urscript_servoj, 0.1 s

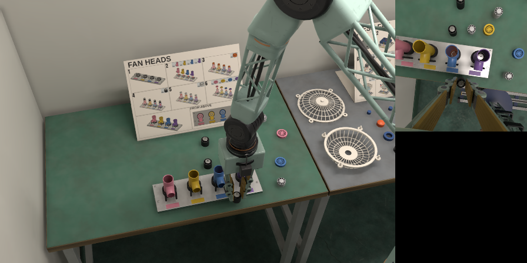R joints 45 45 127 0 7 46, 460 -426 869, 0 0 -100, -100 0 0, 28. Torso joints 215. Base. Camera 758 382 2144, -14 -64 -75, -98 22 -1
servoj([0.7801, 0.7920, 2.2133, -0.0050, 0.1293, 0.7982])
rq_move(214)
set_torso([0.215])
set_base([0.000, 0.000, 0.0000])

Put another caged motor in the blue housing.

servoj([0.7942, 0.7322, 2.1598, -0.0002, 0.2517, 0.7796])
rq_move(221)
set_base([0.000, 0.000, 0.0001])
